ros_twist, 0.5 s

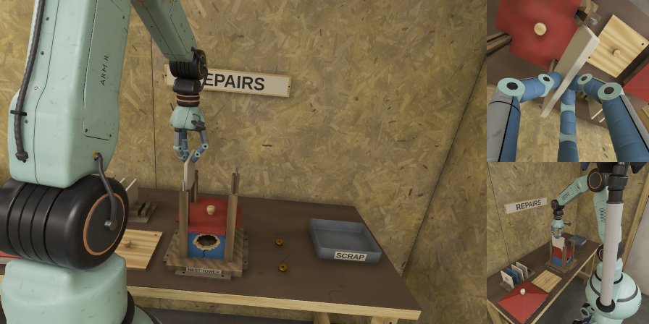R 405 -72 312, 1 0 -100, 0 100 0, 3, tips 0 -17 146, 6 3 146, -5 3 146. Base. Camera -339 -224 610, 93 -1 -37, 3 -100 9

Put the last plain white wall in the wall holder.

twist: {linear: {x: 0.027, y: 0.036, z: 0.107}, angular: {x: 0.00, y: 0.00, z: 0.00}}
gripper: {position: 0.005}
thumb: {thumb_x: 0.000, thumb_y: 0.000, thumb_z: 0.000}
index: {index_x: 0.000, index_y: 0.000, index_z: 0.000}
middle: {middle_x: 0.000, middle_y: 0.000, middle_z: 0.000}
cmd_vel: {linear: {x: 0.000, y: 0.000}, angular: {z: 0.000}}
